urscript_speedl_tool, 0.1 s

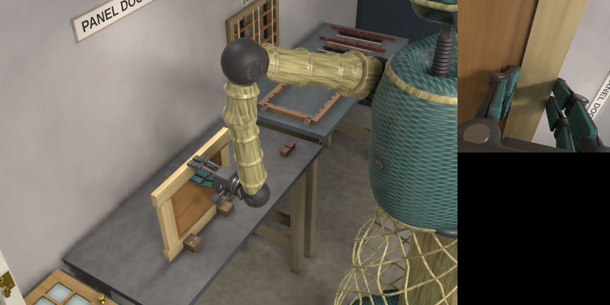R -180 1116 1373, -83 -2 56, 1 -100 -3, 49. Base. Camera 1397, -4 61 79, 100 7 0

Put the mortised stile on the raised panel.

speedl(in_tool([-0.001, -0.029, 0.003, 0.19, -0.01, 0.05]), a=5)
rq_move(165)
set_base([0.000, 0.000, 0.00])
